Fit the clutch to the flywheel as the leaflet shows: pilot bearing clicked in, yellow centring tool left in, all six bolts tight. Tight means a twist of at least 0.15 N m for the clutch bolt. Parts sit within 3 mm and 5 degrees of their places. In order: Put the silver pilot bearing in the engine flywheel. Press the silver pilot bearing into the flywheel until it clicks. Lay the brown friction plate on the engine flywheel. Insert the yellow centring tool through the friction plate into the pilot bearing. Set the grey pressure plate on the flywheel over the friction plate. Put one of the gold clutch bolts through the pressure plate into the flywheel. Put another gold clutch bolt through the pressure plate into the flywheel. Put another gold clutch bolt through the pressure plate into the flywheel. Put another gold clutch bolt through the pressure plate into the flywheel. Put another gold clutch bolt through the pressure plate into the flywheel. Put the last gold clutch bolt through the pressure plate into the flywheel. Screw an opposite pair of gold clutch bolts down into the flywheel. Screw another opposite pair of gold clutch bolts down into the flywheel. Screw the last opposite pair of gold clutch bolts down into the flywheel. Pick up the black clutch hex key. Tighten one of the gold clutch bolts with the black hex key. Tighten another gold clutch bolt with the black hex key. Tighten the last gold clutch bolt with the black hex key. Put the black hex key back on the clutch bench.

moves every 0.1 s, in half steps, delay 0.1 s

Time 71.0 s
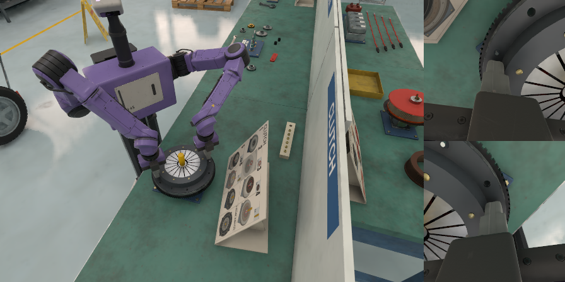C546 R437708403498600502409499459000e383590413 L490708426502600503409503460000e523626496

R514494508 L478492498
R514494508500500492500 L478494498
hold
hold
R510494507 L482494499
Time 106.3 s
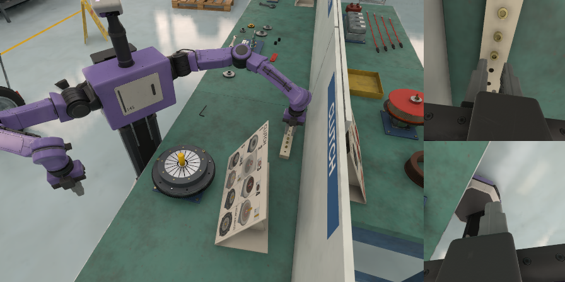C546 R382680365500600500409500459000e307635401 L591716469499600500406499535021e531641524

hold
hold
L500508500
L499518502
L501530502
L501538502
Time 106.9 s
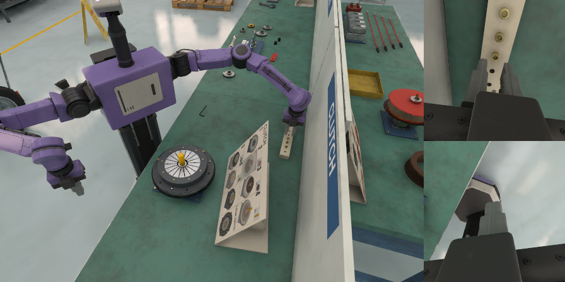C546 R382680365500600500409500459000e307635401 L591717469500600500406500535021e531642524

L499534502
L500526500
L500514500
hold
hold
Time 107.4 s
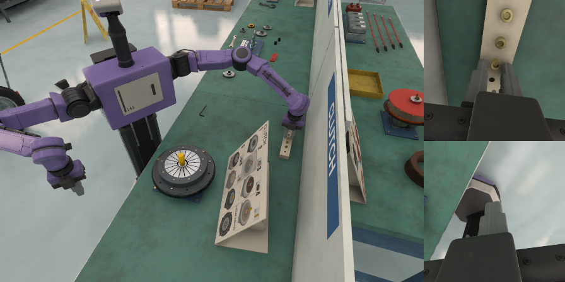C546 R382680365500600500409500459000e307635401 L591723469500600500406500535021e531644523

hold
L500500500501500498479
hold
hold
hold
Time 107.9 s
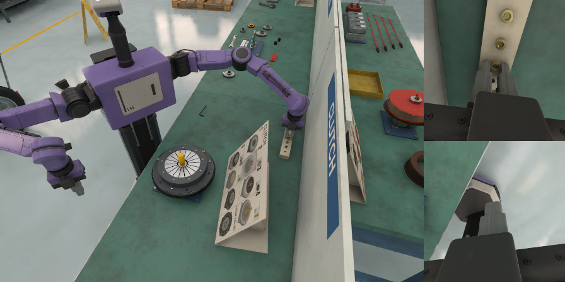C546 R382680365500600500409500459000e307635401 L591724469500600500406500535012e531644523

L499498502
L499488502
L496476501
L481454501502506501500
L460434503502512501500
L427424506499522502500e493478573
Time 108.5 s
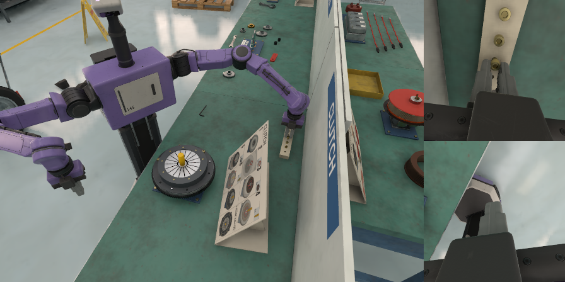C546 R383680365500600501409500459000e307635401 L590720469501600500406501535012e531642525

L398422508499530502500e488488590
L375426507499538502500
L365428504501542502500
L361430499501546502500
L358436494501546502500
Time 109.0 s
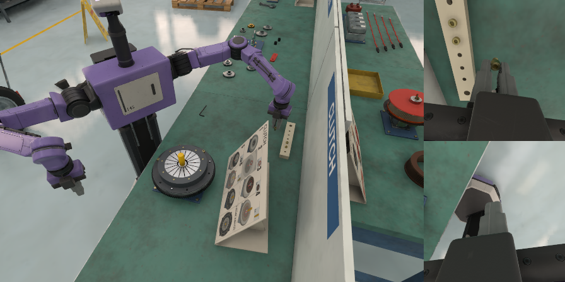C546 R382680365500600501409500459000e307635401 L570705470501600499416501554012e528639542

L355448489502548501500
L353462482502550501500
L352478471501554502500
L354490457501556502500
L362498437501556502500e514466439
